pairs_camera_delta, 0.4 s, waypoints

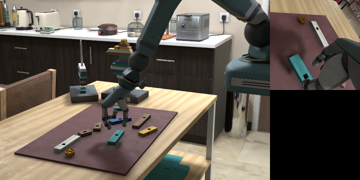R -66 122 1265, 14 96 24, -98 17 -8, 23, tips 15 20 124, 15 73 126, 7 43 74. Base. Camera 526, -1 -96 -27

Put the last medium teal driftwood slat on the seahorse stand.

position x=+0 y=+8 z=+2 rotation rx=-17.1 ry=+19.5 rz=+14.5 grip=+1 thumb thumb_x=+0 thumb_y=-1 thumb_z=+0 index index_x=+0 index_y=+0 index_z=+0 middle middle_x=+0 middle_y=+0 middle_z=-1 | base forward=+0 left=+0 turn_left=+0.0
